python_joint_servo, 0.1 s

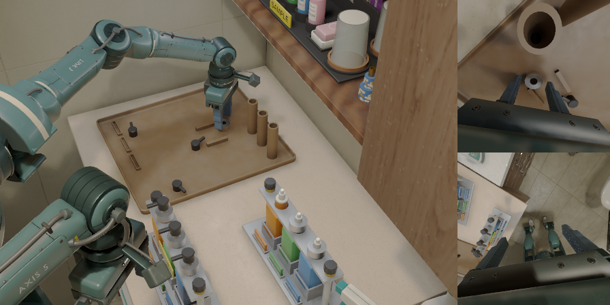R joints 119 15 -92 87 118 -97 74, 416 -9 353, 0 0 -100, 0 -100 0, 110. L joints 62 92 -96 48 115 -66 -49, 225 763 38, 0 0 -100, 1 -100 0, 50. Torso joints 463. Base. Camera 750 -380 1063, -30 67 -67, 92 39 -2
right.servo_j([2.082, 0.260, -1.605, 1.525, 2.062, -1.688, 1.286])
right.gripper.move(0.110)
left.servo_j([1.078, 1.599, -1.682, 0.831, 2.012, -1.146, -0.850])
left.gripper.move(0.050)
torso.move(0.463)
base.move(0.000, 0.000, 0.000)

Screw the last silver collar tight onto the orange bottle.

left.servo_j([1.043, 1.567, -1.714, 0.797, 2.072, -1.105, -0.876])
